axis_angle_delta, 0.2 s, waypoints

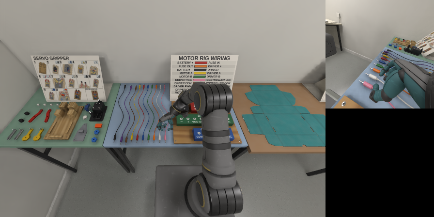R 370 145 45, -52 -1 -86, -1 100 0, 15, tips 14 20 91, 15 57 91, 5 37 62. Base. Head 0 52. Camera 15 159 703, 62 0 -79, 0 -100 0

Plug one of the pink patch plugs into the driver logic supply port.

position: -0.2 0.0 -1.2; rotation: -0.06 -0.98 0.18 0.1; gripper: 1.1; thumb: 0.0 0.3 -0.1; index: 0.0 -0.5 -0.1; middle: 0.0 0.0 -0.1
base: 0.0 0.0 0.0
